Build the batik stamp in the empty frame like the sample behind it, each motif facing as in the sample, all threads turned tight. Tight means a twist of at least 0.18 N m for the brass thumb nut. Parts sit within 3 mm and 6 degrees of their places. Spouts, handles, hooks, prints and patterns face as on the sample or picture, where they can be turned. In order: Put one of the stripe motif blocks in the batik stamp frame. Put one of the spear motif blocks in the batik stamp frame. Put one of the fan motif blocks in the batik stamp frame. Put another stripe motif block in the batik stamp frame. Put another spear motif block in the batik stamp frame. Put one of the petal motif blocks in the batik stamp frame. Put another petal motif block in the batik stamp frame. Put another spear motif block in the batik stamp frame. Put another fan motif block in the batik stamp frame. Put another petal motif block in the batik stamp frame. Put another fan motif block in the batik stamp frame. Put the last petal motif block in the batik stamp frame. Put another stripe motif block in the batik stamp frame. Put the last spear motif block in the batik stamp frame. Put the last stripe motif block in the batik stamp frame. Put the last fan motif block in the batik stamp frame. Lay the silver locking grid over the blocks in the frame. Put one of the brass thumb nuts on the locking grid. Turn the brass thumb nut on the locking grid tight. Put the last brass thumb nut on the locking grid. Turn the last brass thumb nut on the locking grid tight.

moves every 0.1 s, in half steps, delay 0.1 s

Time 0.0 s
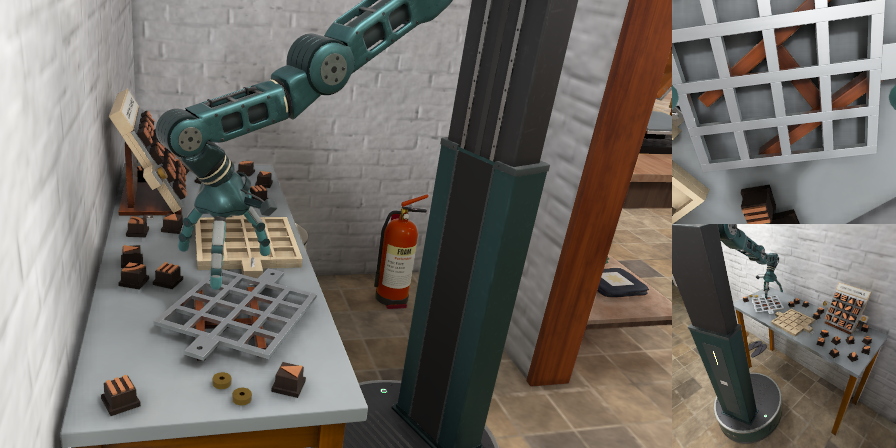C524 R459628493500600500417500445148t500416653i573542653m427542653e495545518

hold
R498500500500502502500t500506500i495497500m505497500
R496502500500504502500t500512500i490494500m510494500
R492502499500510506500t500511500i490494500m510494500
R486502499501516508500t500509500i491495500m509495500
R484504499501524510500t500506500i491495500m509495500
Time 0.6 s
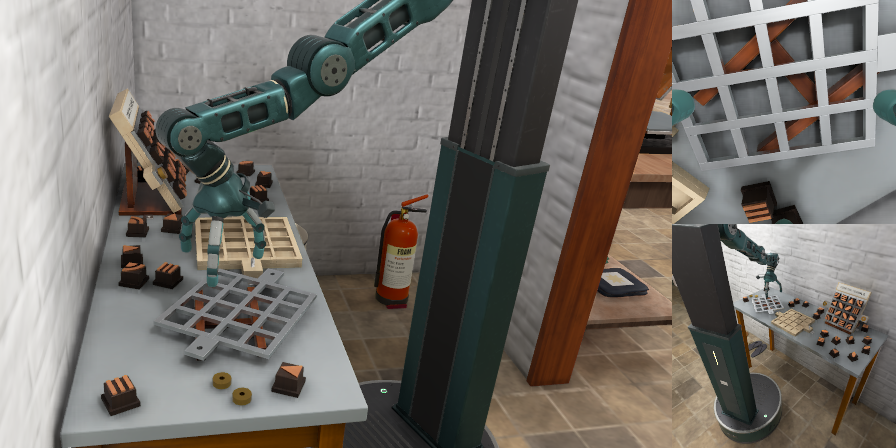C524 R458629493497600500414497449128t500427653i563536653m437536653e495546519

R478500496501530512500t500505500i491495500m509495500
R482500499499534510500t500505500i491495500m509495500
R484496499497538508500t500507500i491495500m509495500
R488496499498540506500t500508500i491495500m509495500
R492494499498540504500t500508500i490494500m510494500
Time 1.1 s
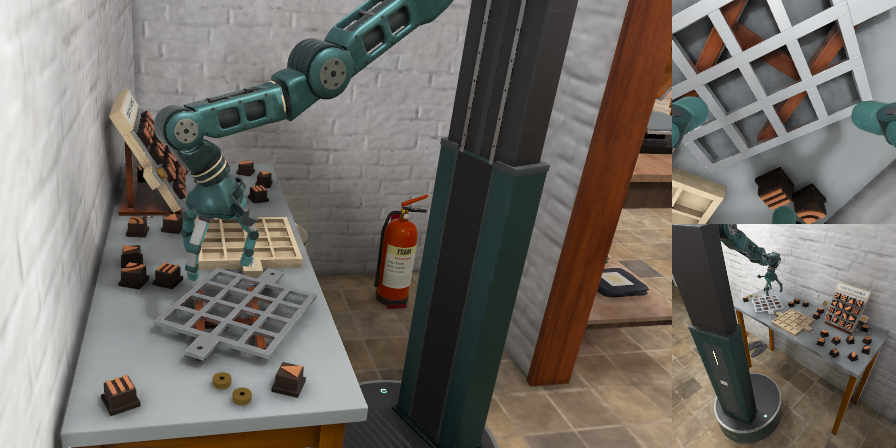C524 R453628493489599502404490475102t500437653i550529653m450529653e495548521

R496494498498540502500t500508500i490494500m510494500
R498492498496540500500t500508500i490494500m510494500
R500492498496540498500t500508500i495497500m505497500
R500492498496540496500t500508500i495497500m505497500
R500492496496540496500t500511500i496498500m504498500
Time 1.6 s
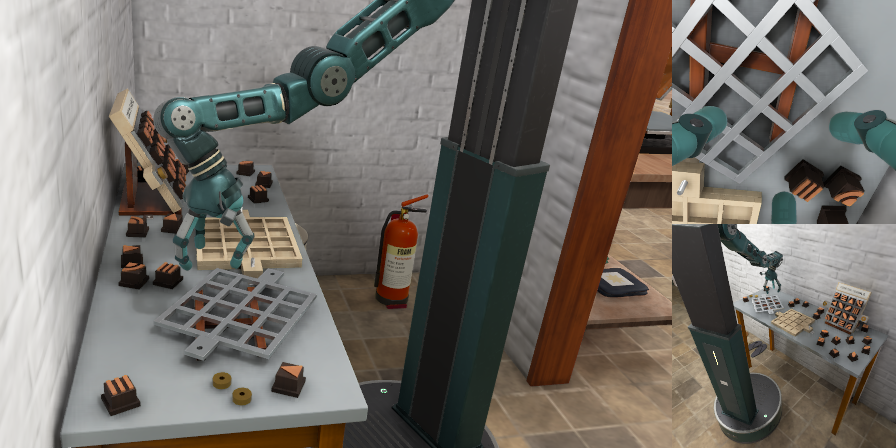C524 R453627492490599504401490511074t500450653i537522653m463522653e496551524

R502494496496538496500t500504499i494496498m506496498
R502494496494538496500t500515496i480488493m520488493
R502492496494540498500t500504500i500500499m500500499
R502492496496540498500t500509499i494496499m506496499
R502492496496540496500t500497502i510506503m490506503
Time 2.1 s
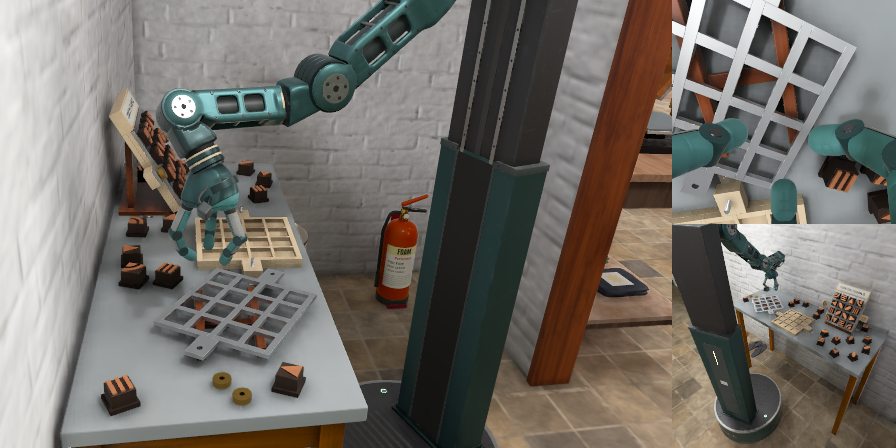C524 R453625491495600503411494545048t500463651i526515650m474515650e497555528

R500494496496540496500
R498494496496540498500
R498494494498540498500
R498492494498540498500
R498494496498540498500
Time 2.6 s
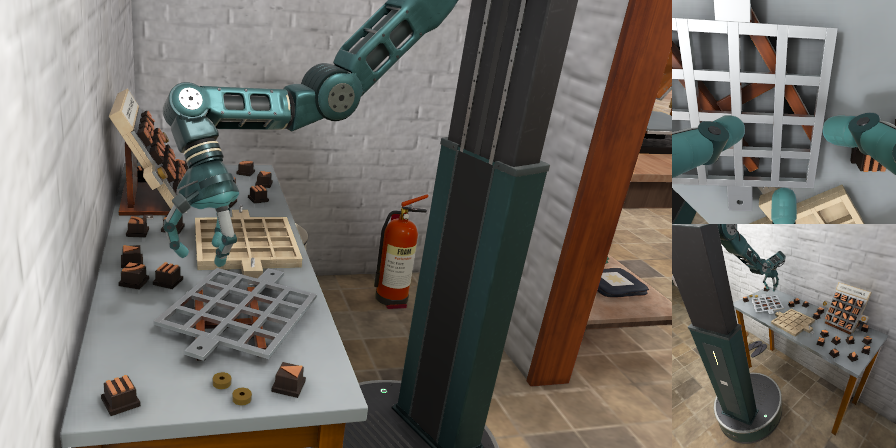C524 R453623490499600502433498574061t500461653i534519652m466519652e501560532

R498494498498540500500
R496494496498540500500
R496494496498540500500
R496494496498540500500
R496496496500538500500
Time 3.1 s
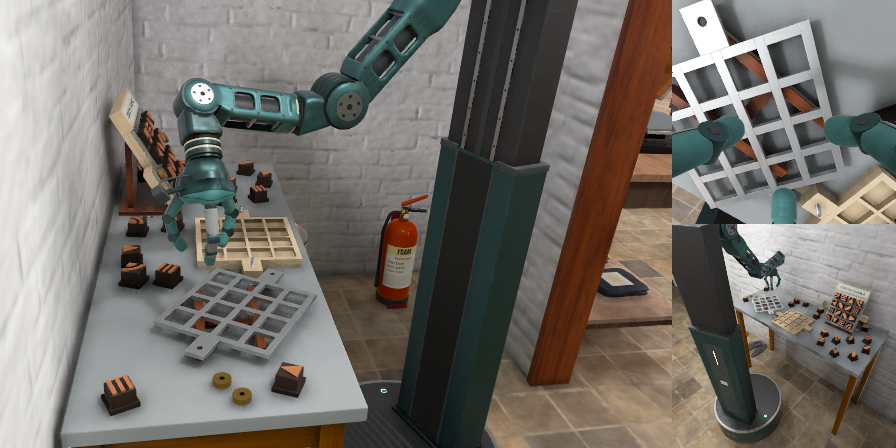C524 R453621489500600500463500593061t500461653i534519652m466519652e505564534

R494494496500538500500
R494494496500540500500
R494494498500538500500
R496496498500532500500
R498498498500526500500
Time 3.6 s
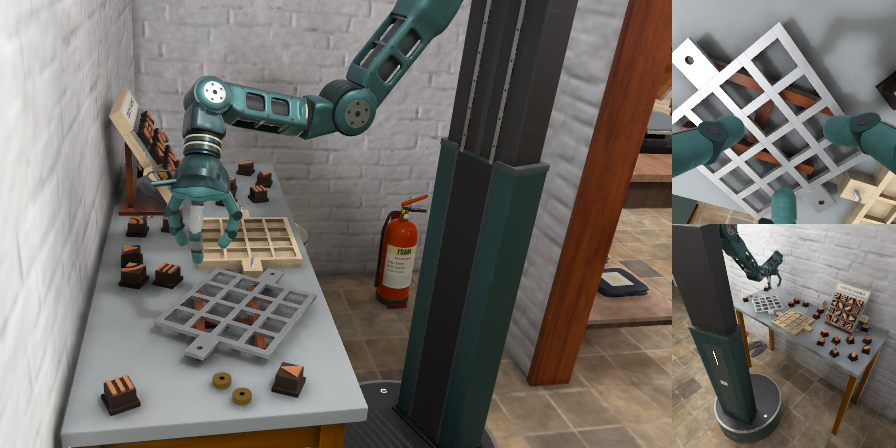C524 R451620488500600500496500600061t500461653i534519652m466519652e509567536

R498498498500522502500
R498498498500516502500
R498498498500510500500
hold
R500500500500502500500
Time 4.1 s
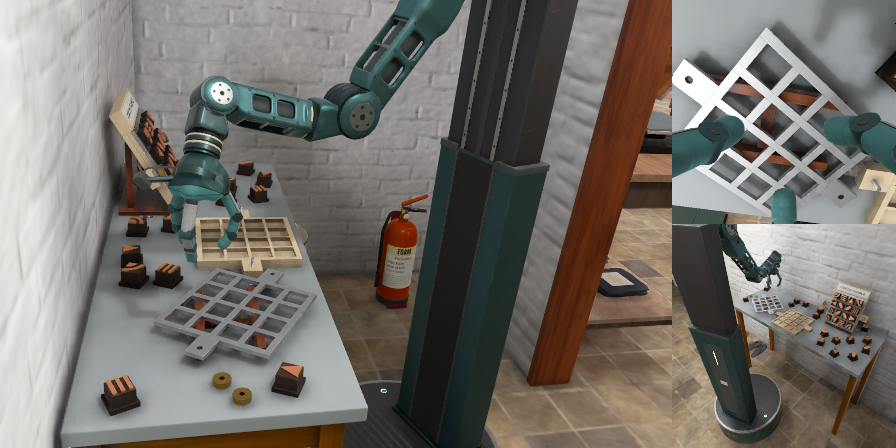C524 R451619487500600500512500599061t500461653i534519652m466519652e511568536

hold
hold
hold
B503500505
B512500518
B524501536
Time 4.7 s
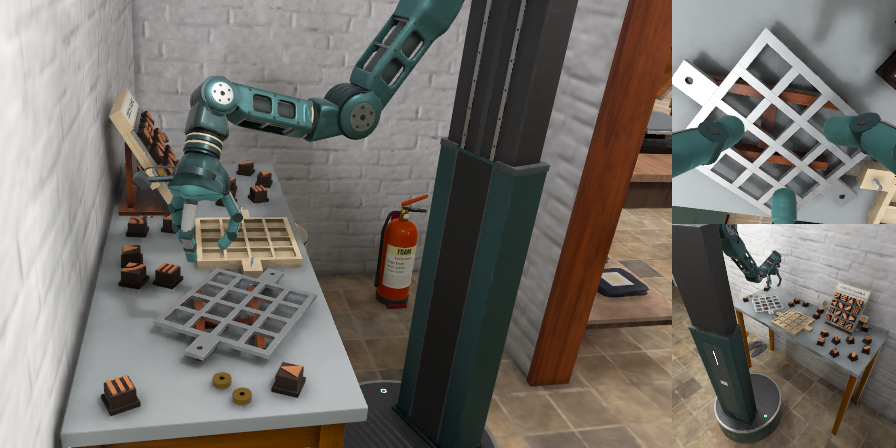C524 R451619487500600500512500599061t500461653i534519652m466519652e511569536

R497504494 B536502553
R495506489 B543502564
B547503568
B546503569
B542503562
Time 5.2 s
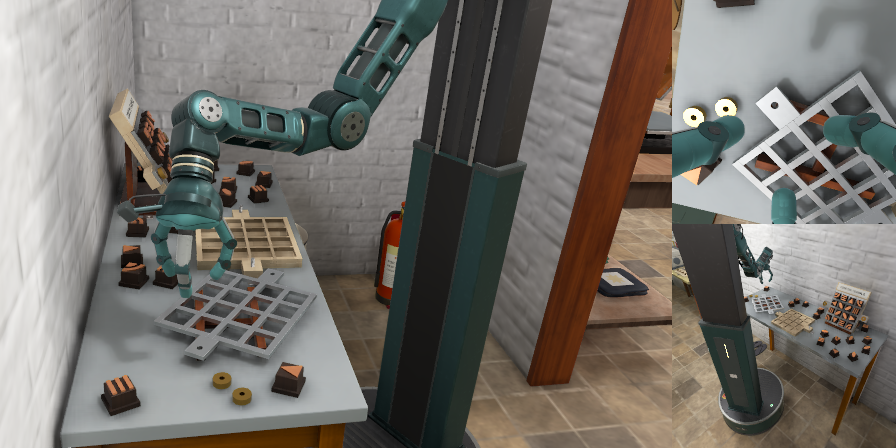C524 R454620455500600500494500600061t500461653i534519652m466519652e504569514

B533502549
B522501533
B510501515
R499496508
hold
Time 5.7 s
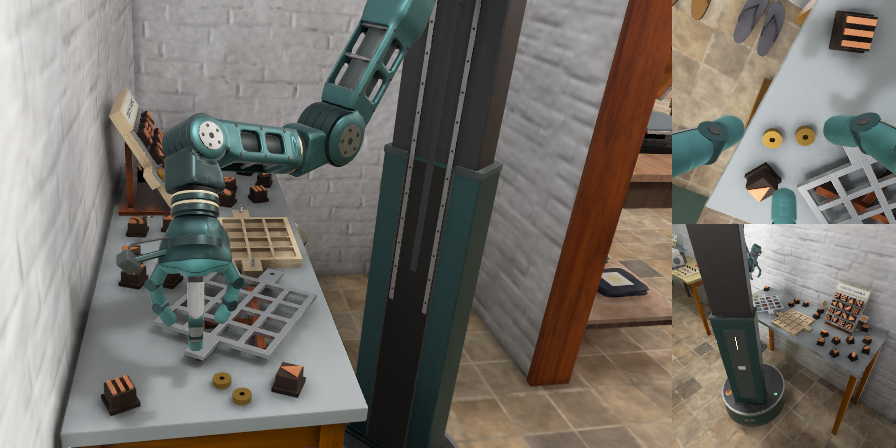C524 R462620428500600501478499598061t500461653i534519652m466519652e502568495

hold
hold
hold
B500500500
R500508500e500508500
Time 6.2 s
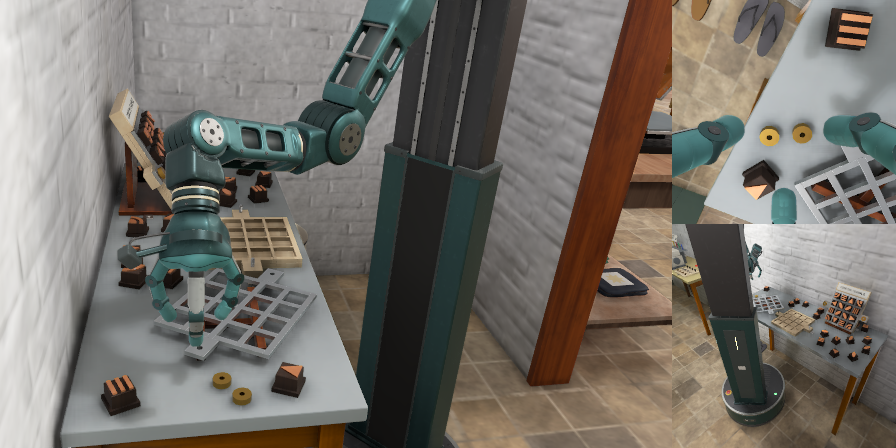C524 R461619430500600500478500598061t500461653i534519652m466519652e502569496

R501522503e500524500
R501538503e500538500
R500552500e500544500
R499554497e500544500
R499548497e500544500
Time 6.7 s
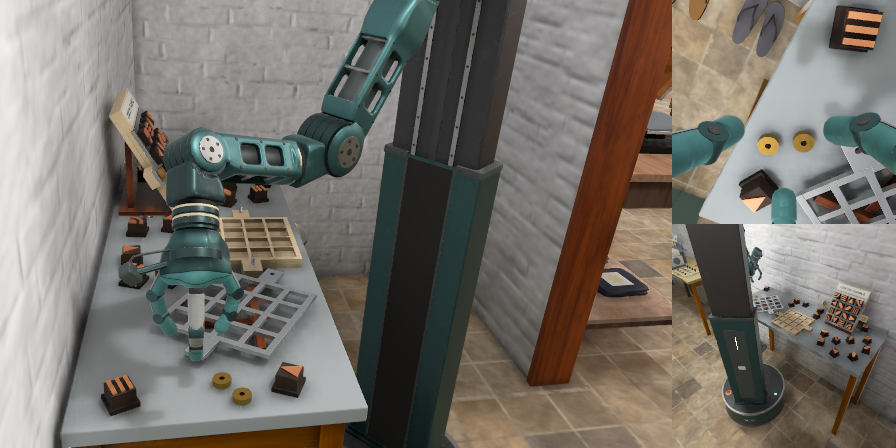C524 R461627430500600500478500598061t500461653i534519652m466519652e502575496

R500544500e500544500
R501542503e500544500
R501534503e500544500
R500518500e498532499
hold
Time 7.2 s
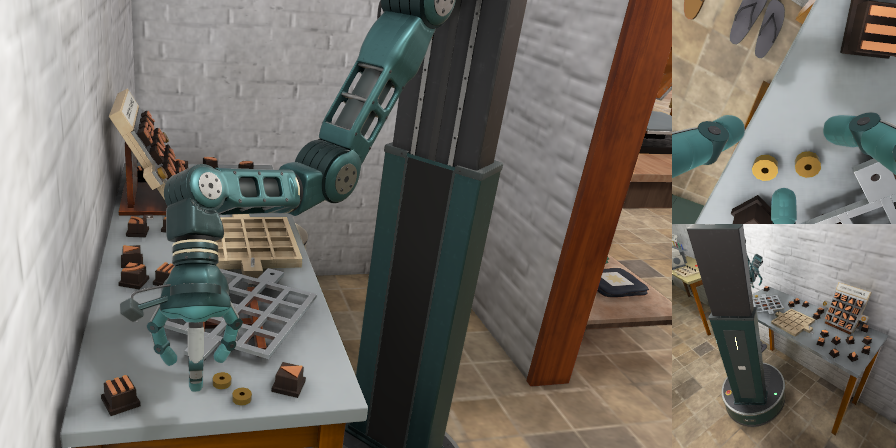C524 R462638430500600500478500598061t500461653i534519652m466519652e502586496

hold
hold
hold
R496500500500502500500
R491500500499504502500
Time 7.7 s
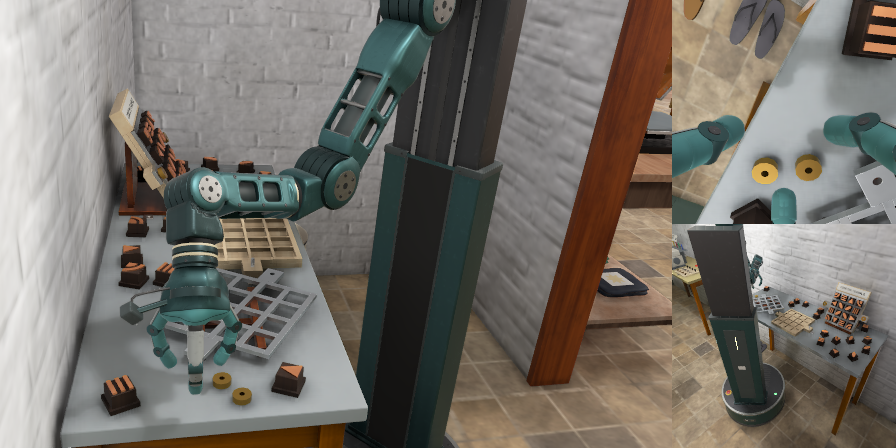C524 R461639430500600500478500598061t500461653i534519652m466519652e502588496

R483500499500506504500
R476502500499508506500
R463500499498512510500
R454500499497516512500
R446500498496518514500
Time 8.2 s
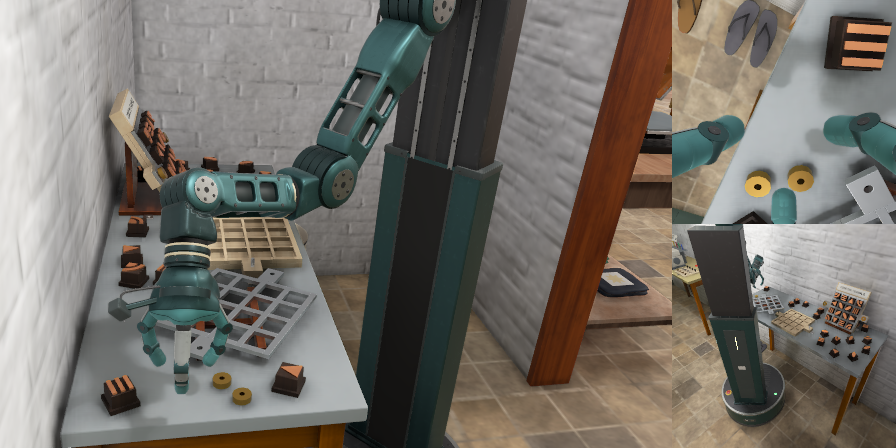C524 R456639430496600499484500599061t500461653i534519652m466519652e501587495

R442500498495520515500
R444500499495520515500
R450500499496518514500
R457504498495516511500
R461506498495514511500
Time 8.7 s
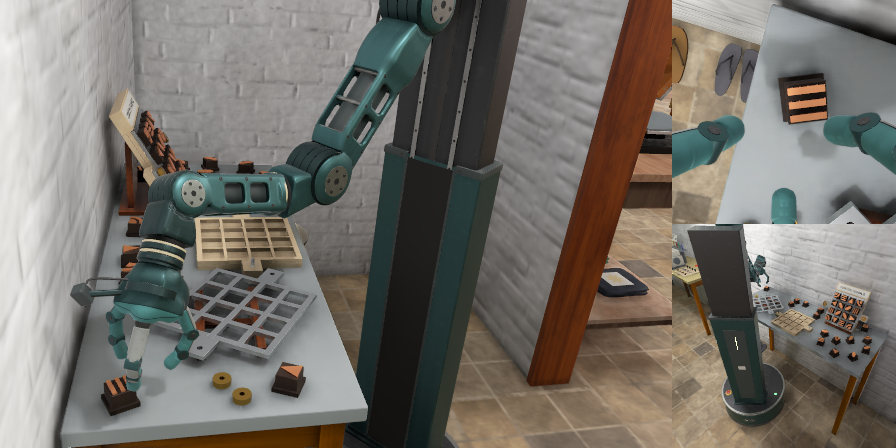C524 R442639429484599498501503600061t500461653i534519652m466519652e498586495

R470510499496510509500
R478512501498508505500
R488512501498504504500
R496510500
hold
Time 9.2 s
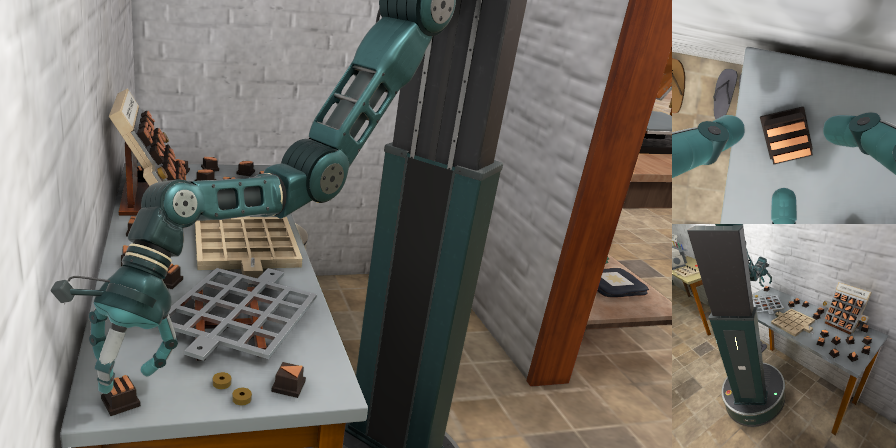C524 R435641429477597497510506599061t500461653i534519652m466519652e497585495

R501502498
hold
hold
R499510502500506500500t500503499i498499500m502499500
R499522506500510500500t500509499i493496500m507496500
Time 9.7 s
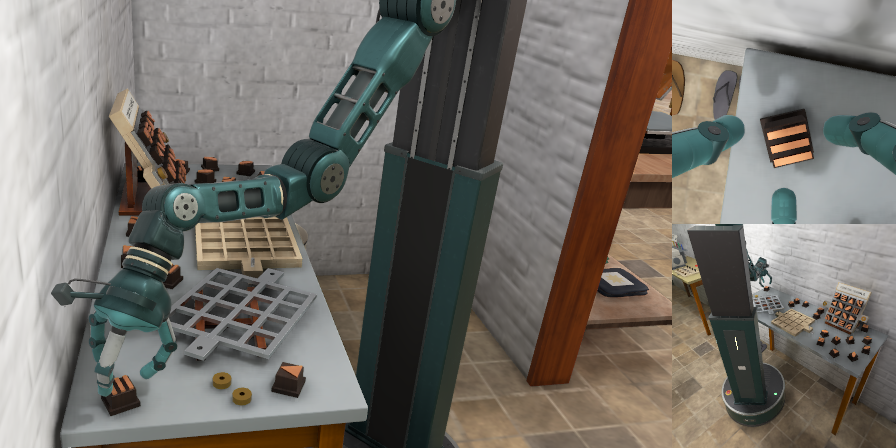C524 R435642429477597496510506599061t500461653i534519652m466519652e497585495

R499534506500508500500t500512500i490494500m510494500
R499536502t500502500i499499500m501500500
R500532500t500503499i494497498m506497498
R500524500t500502500i499499500m502499500
R500516500i497498501
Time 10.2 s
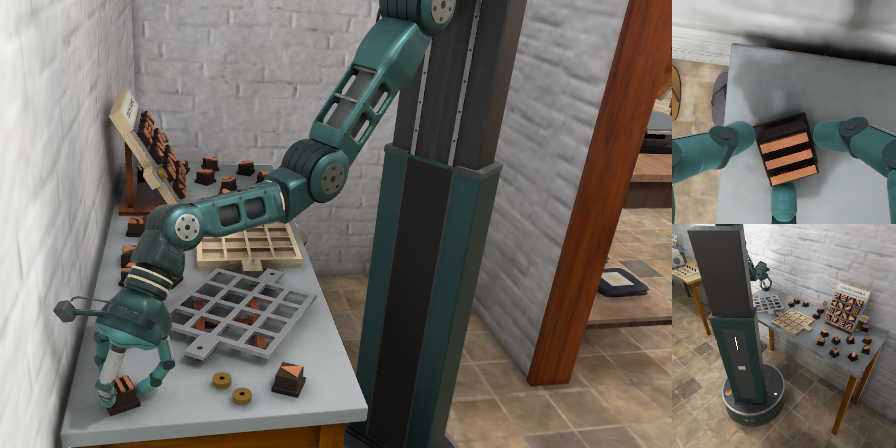C524 R434650430477597498514506599044t500470652i526515651m474515651e497585494

R500508500t500503501i501501501m502499501
Rt500501499i497498499m503499499
Rt500506498i491495496m508495497
Rt500510495i485492493m513492494
Rt500511496i486492494
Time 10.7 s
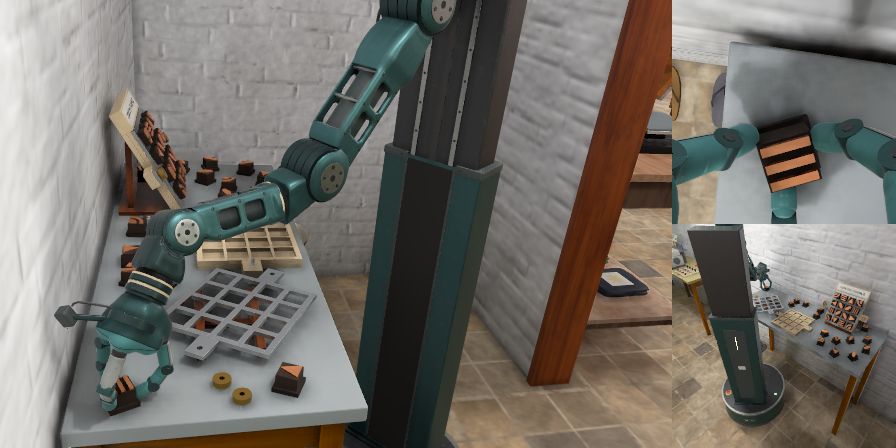C524 R434652430477597497514506599039t500472652i524514652m476514651e496585494

Rt500510496i488493495
R500496500t500508497i489494496m510494496
R500490500
R500478500i490494497m509495497
R500468500t500507498
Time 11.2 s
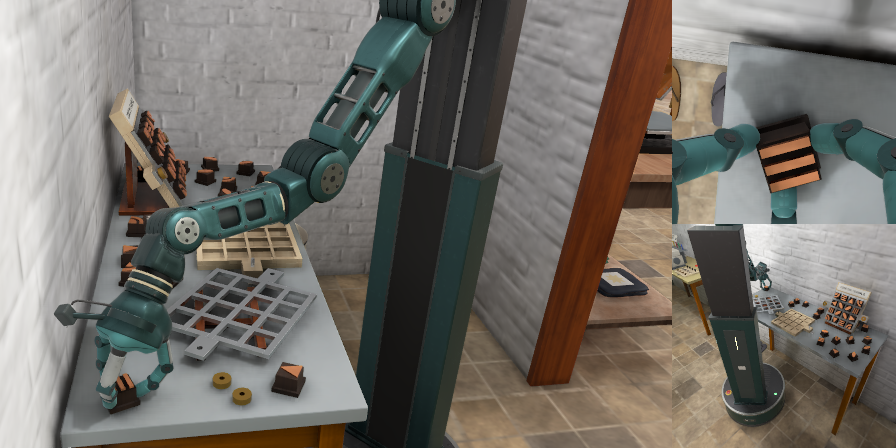C524 R434650430477597498514506599038t500472651i524514651m477513651e497585494

R501458507i491494497
R502454516500502500500
R501458531m508495497
R504464546501504498500
R503472565501506498500
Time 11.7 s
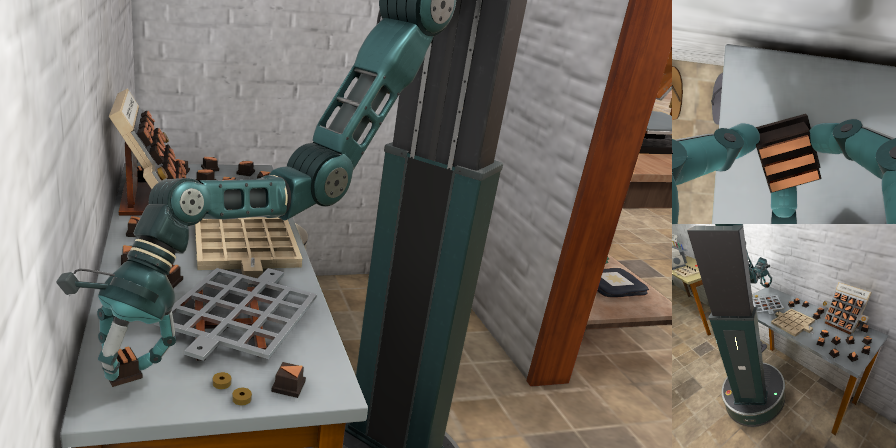C524 R435640434477597497515506599038t500472652i524514652m477514651e499587497

R503480580500508500500
R506490595500510500500
R508494604500510500500
R507498611501510498500
R507500615503510499500
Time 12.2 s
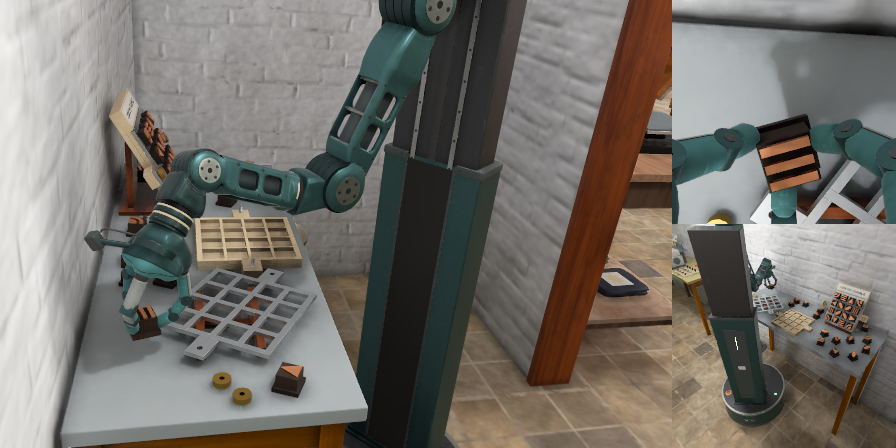C524 R436636457477597499523507597038t500472652i524514652m477514651e505595510

R505500614503510499500
R507502615500510500500
R507500615500510500500
R507500615503512499500
R505500614503512499500
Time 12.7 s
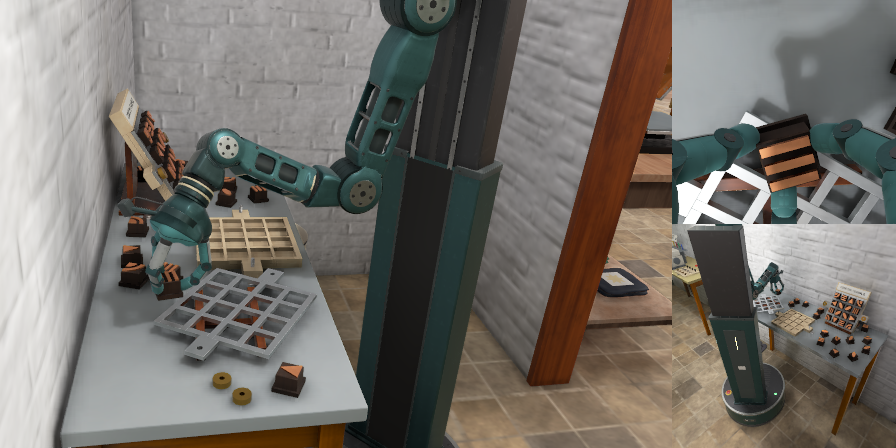C524 R438636487477597501531507595038t500472652i524514652m477514651e515600524

R507502615502510501500
R506500617502510501500
R507500615503510499500
R505500614501512498500
R507500611500510500500
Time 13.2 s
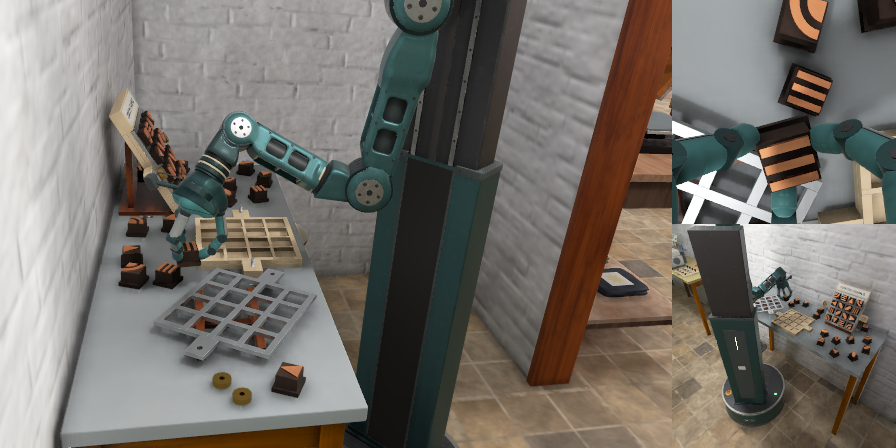C524 R440636517477597503540506591038t500472652i524514652m477514651e522602531

R507500606502510501500
R507500597503510499500
R504500588503508499500
R505502581502508501500
R503504571500506500500
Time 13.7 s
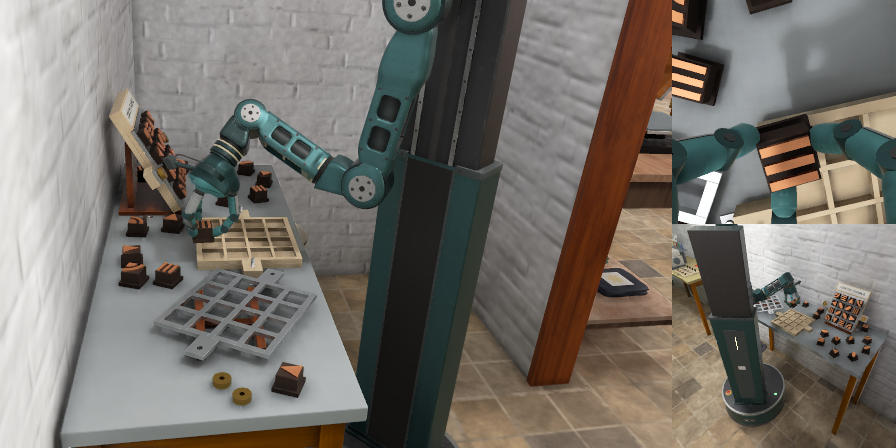C524 R441636542477597505547506588038t500472652i524514652m477514651e523602535

R502508563500506500500i492494496m508495497
R502514549
R504524535503504499500i492494496
R503526519i492494497
R501526507i492494497
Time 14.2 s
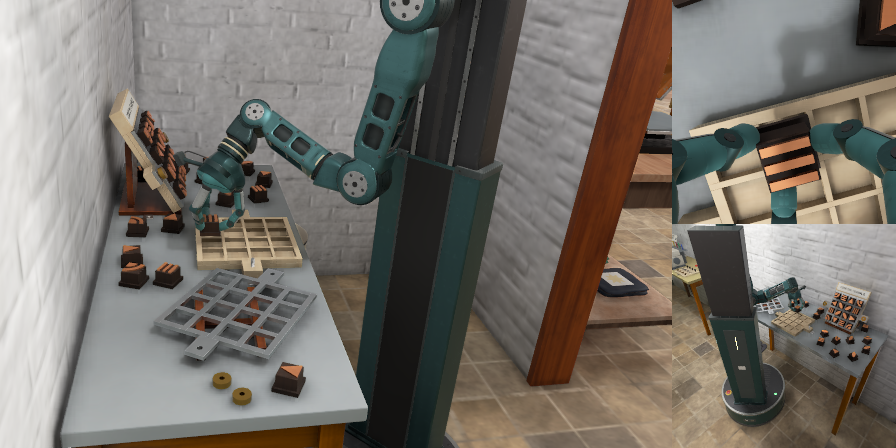C524 R442640555478597506551506586038t500472652i524514651m477514651e521602538

R499520502i492494497
R500512500i492494497
R500504500i492494497
Ri492494497
Ri492494497
Ri492493497
Ri492493497
R505500498i492493497
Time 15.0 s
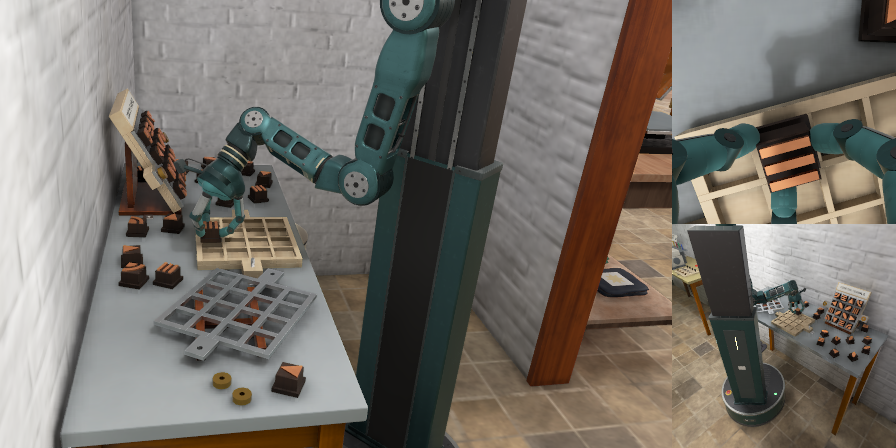C524 R442644556478597507551506586038t500472652i524514652m477514651e522602538

R508502497i492493496
R507506499i492493496
R502512501i492493496
R500516500i492493497
R500518500i492493497
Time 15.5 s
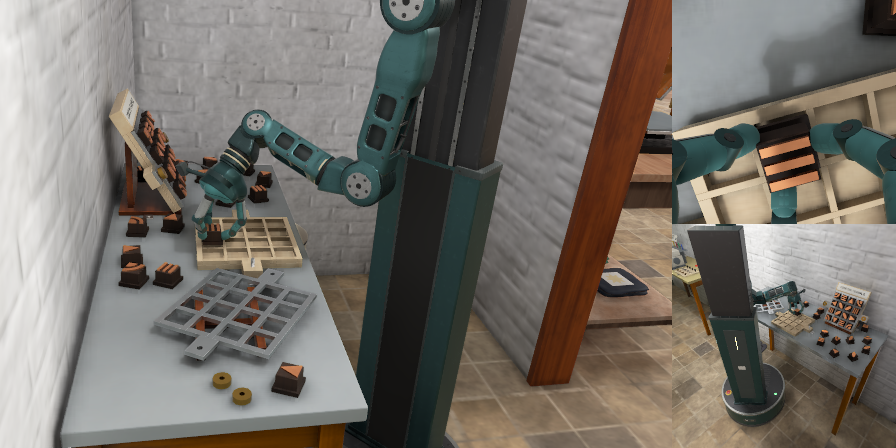C524 R443646556478597507551506586038t500472652i524514651m477514651e523602537

R500516500i492493497
R500514500i492493497m507495497
Ri492493497m507495497
Ri492493496m507495497
Ri492493496m507495497
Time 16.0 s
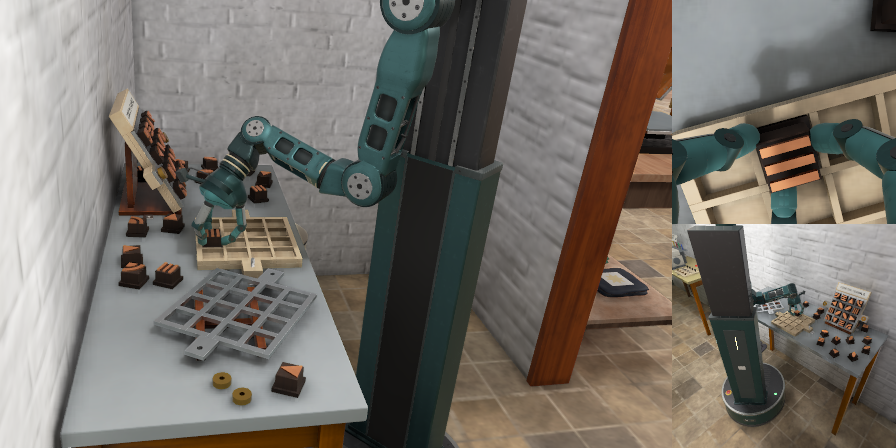C524 R443649556478597507551506586038t500472652i524514652m477514651e523602537

Ri492493496m507495497
Rt500505498i494495497m505496498
Rt500502499i498498499m502499499
Rt500499500i501500500m499500500
R502498501t500499500m499501500
R501494503t500498500i501501500m498501500
R501490503t500498500i502501500m498501500
R500484500t500494500i505503500m495503500
R496476500500498500500t500492501i507504501m493504501
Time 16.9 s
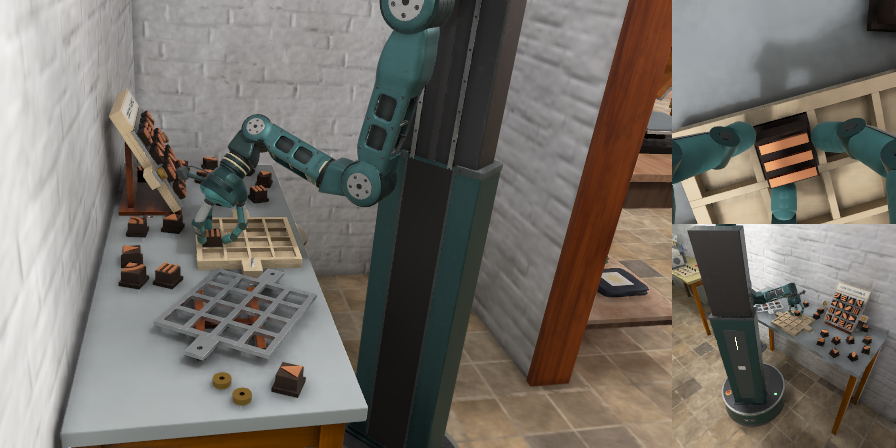C524 R444647556478597507551506586044t500469652i527515652m474515651e523602537

R490468502500496500500m493504501
R475468506502490501500i504502501
R462476511502484501500
R447482516504476502500
R439488519504472500500
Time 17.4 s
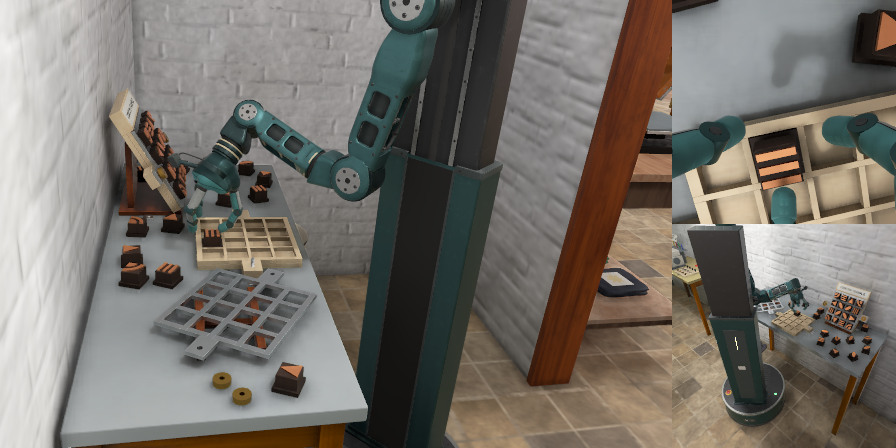C524 R438641557477597506543505590060t500462653i533519653m467519652e517601540

R428492518504468500500
R424496518506464501500
R424496514506462501500
R428498509506464501500
R433498503506468501500
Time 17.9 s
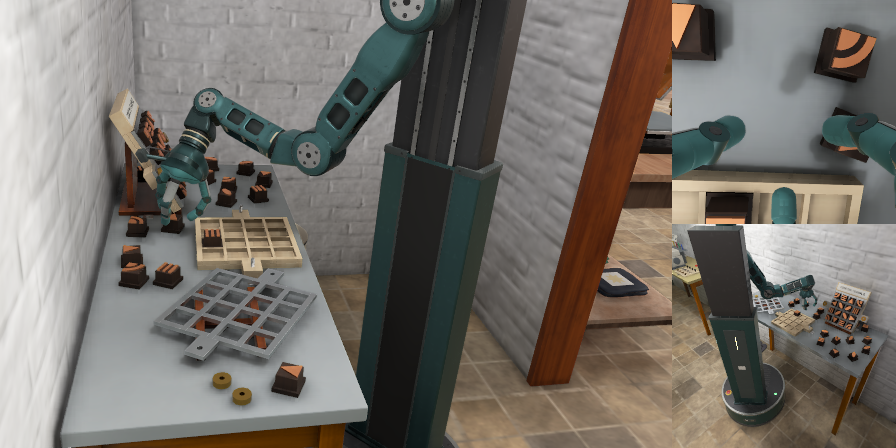C524 R419639562475597503514500599060t500462653i533519653m467519652e498593549

R442498498506470501500
R452498489504474500500
R462498483503478499500
R471500476503482499500
R481500474505478498500
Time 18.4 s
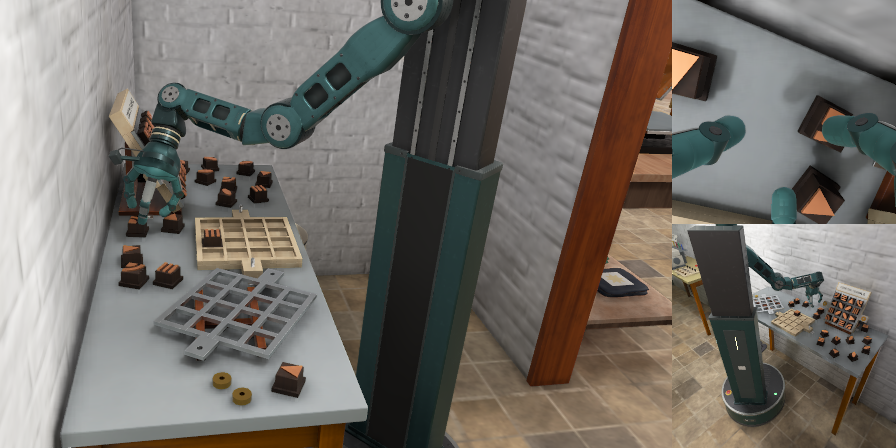C524 R406639559475597501490496599060t500462653i533519653m467519652e481581552

R491500481514448498500
R497500492522414499500
R500500500525394498500
R502500501528390497500
R501498498528390497500
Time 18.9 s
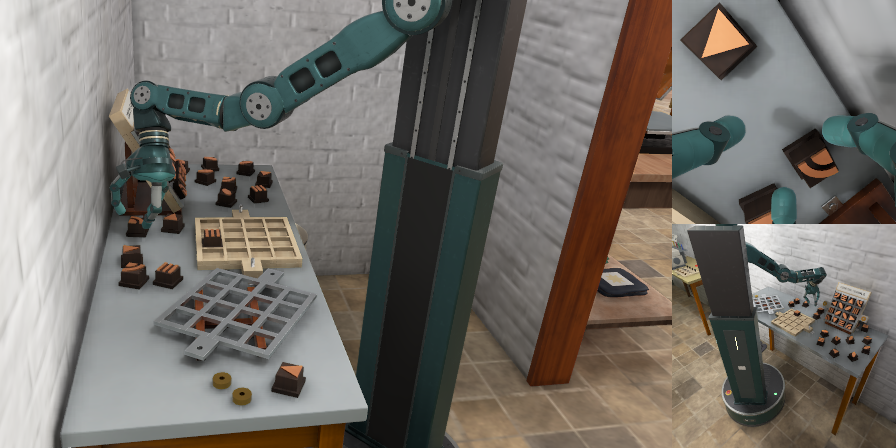C524 R404639557476597501434482573060t500462653i533519653m467519652e471571551

R501498498528390497500
R499498497527388499500
R501500498527390499500
R501500498529390498500
R500500500529390498500
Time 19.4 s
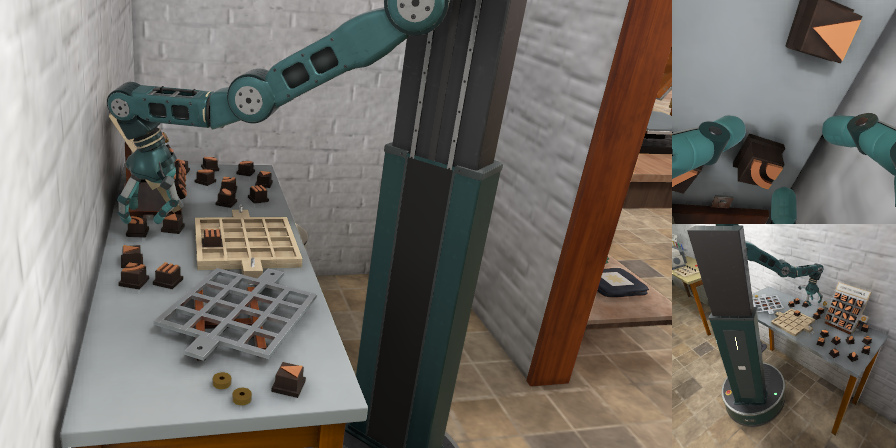C524 R404639556476597501405476481060t500462653i533519653m467519652e466567543

R500500500529390500500
R502500496527396499500
R502500481519430497500
R501502463509466495500
R502504446502486495500
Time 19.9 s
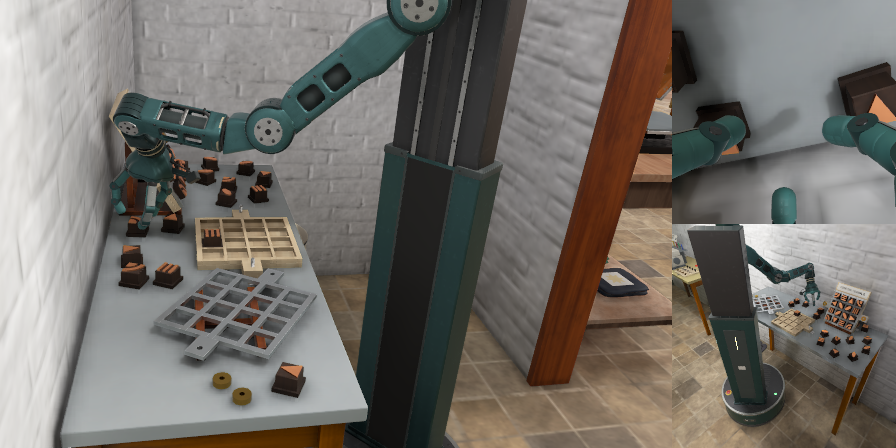C524 R404639554476597501449489415060t500462653i533519653m467519652e475579535

R505508436501490494500
R508510438501492494500
R509514445501494494500
R508516458
R504518471499498497500
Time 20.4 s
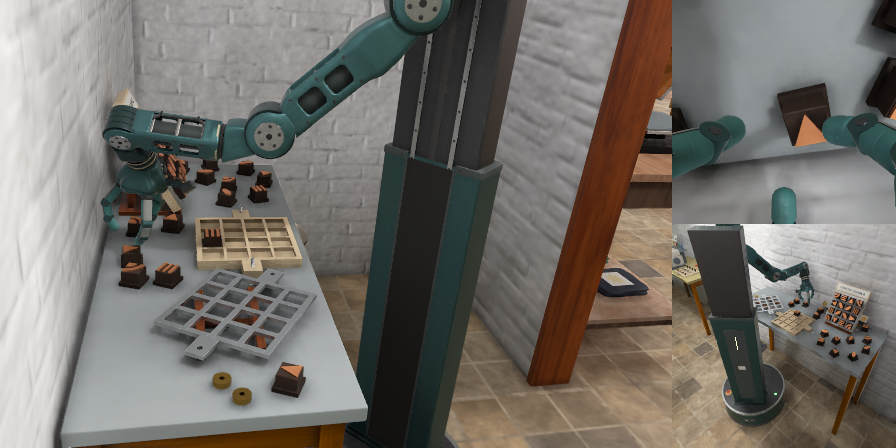C524 R406642539482598501456492411060t500462653i533519653m467519652e475579528

R503516484
R501510492
R501506498
hold
hold
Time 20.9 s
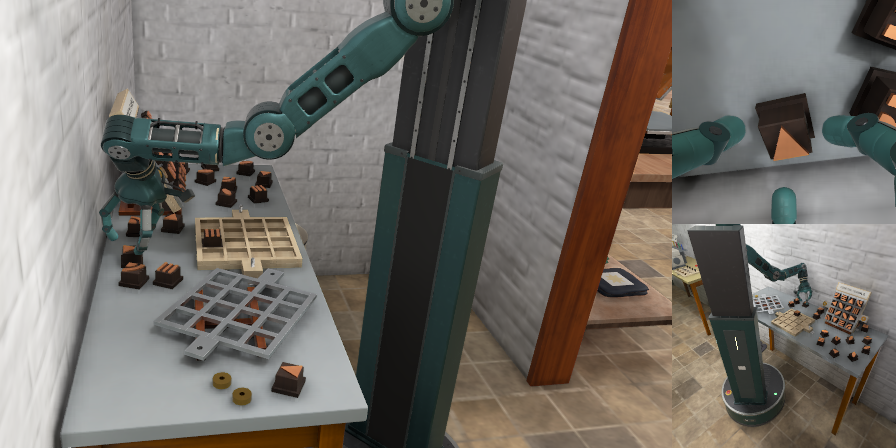C524 R407645536482598500456492410060t500462653i533519653m467519652e474578526

hold
R496510500t500506500i495497500m505497500
R494522499500504500500t500512500i490494500m509495500
R496530500t500503499i496498499m503498499
R498532499t500507498i491495497m509495498
R500526500t500501500i497498500m503498500
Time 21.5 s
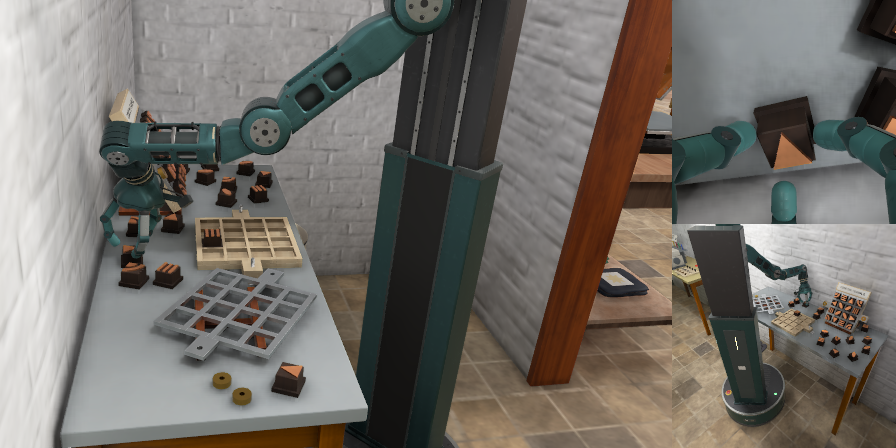C524 R406648536482598500454492411045t500470653i527515653m473516652e472576526

R500518500t500499501
Rt500499500i501500501m499501501
Rt500505498i494497497m505497498
Rt500511496i489493494m511494495
R500500500t500512496i486492494m513492494
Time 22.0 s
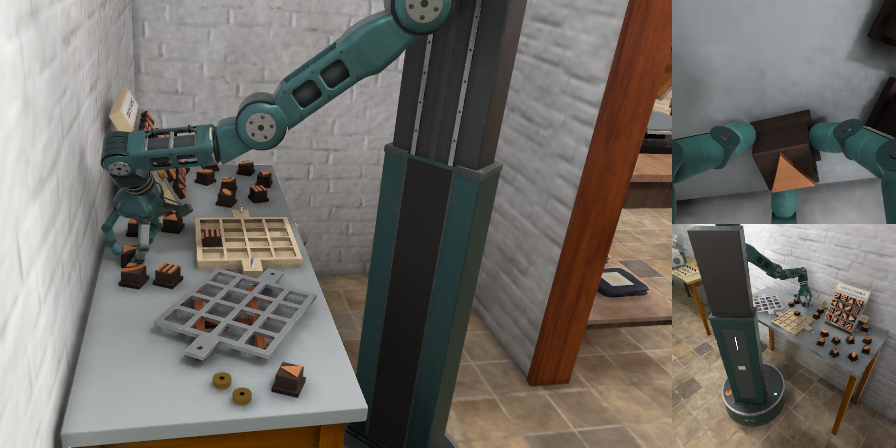C524 R406652536483598500454492411041t500470652i524514652m476514652e471574526

Ri487493495m511494496
R500496500t500510497i488493495m509495497
R500490500t500509497i489494495
R500480500m508496497
R500470500t500508498i490494496
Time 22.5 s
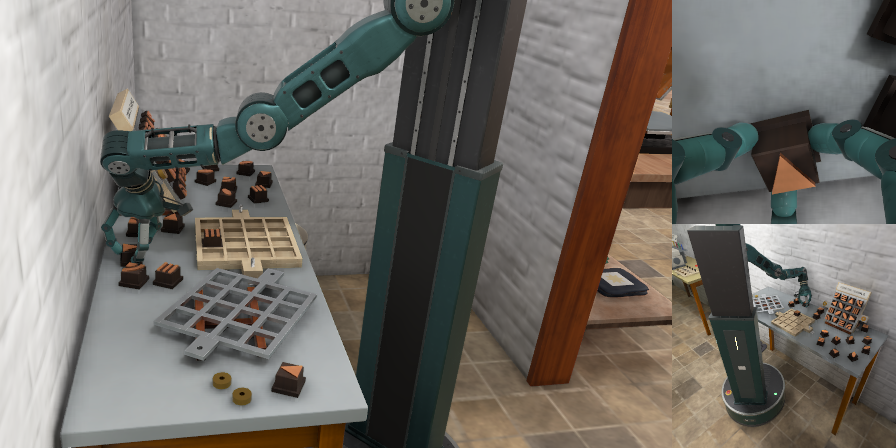C524 R406652536482598500455492411038t500471652i524514652m478513651e471575526

R498462504
R496458509499502502500m507496497
R490458522496506505500t500508497i491494496
R483462532492510507500
R482470545490516508500
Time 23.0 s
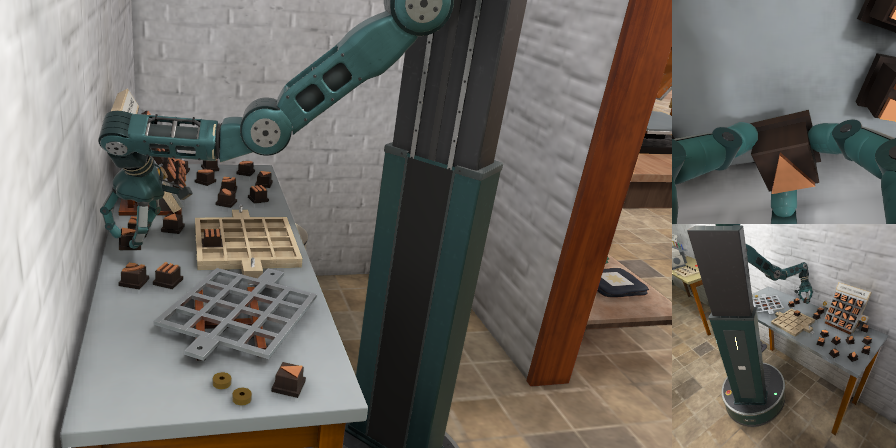C524 R405642538481598500453491412038t500471652i524514652m478513651e473577527

R484478550487520509500
R486484551486524507500
R485488548485526504500
R487492543486526502500
R492496538488522503500
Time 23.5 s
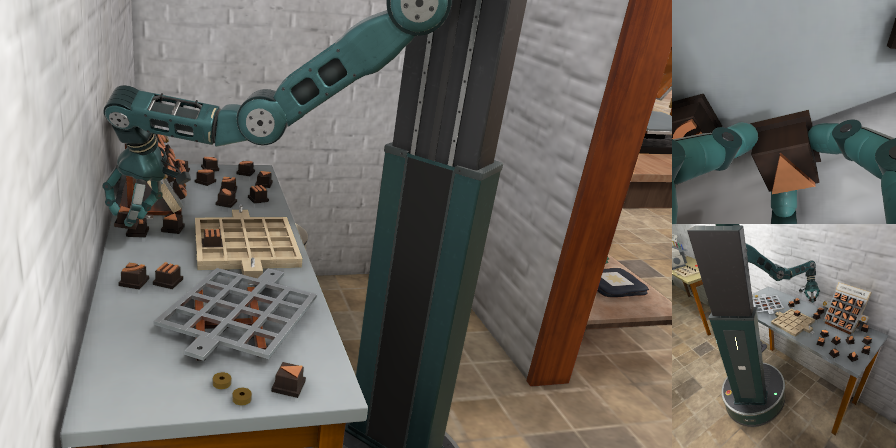C524 R400637550474596493439478424038t500471652i524514652m478513651e470574536

R499496530489520504500
R507496527489516504500
R516496523490514502500
R521498521491518500500
R514500513482548496500i491494496m507497498
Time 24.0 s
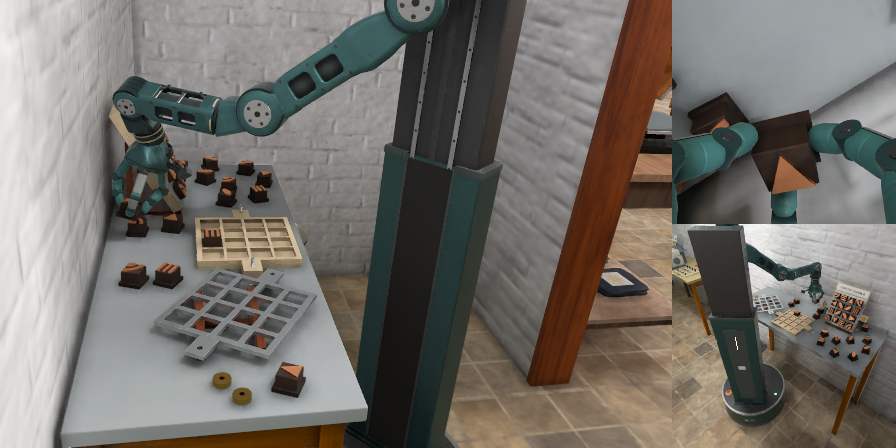C524 R400636558470594488428469438038t500471652i524514652m478513651e470573543

R505500504472582489500
R499498502467600485500
R500500500465602484500
R502500501465604484500
R502498501465604484500
